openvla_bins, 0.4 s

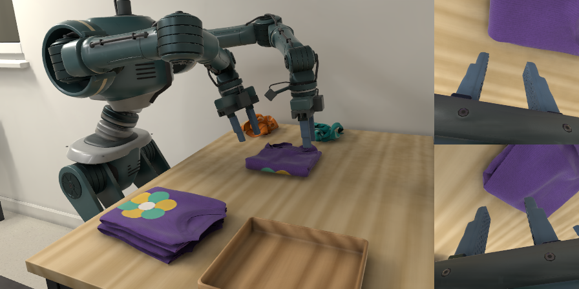R 88 -29 1041, 36 92 13, 82 -38 43, 43. L 240 -12 981, 18 94 28, 41 -33 85, 43. Base. Camera 1203, -4 -95 -31

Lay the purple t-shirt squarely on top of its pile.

125 130 128 150 179 136 100 130 131 126 139 119 144 93 128 128 128
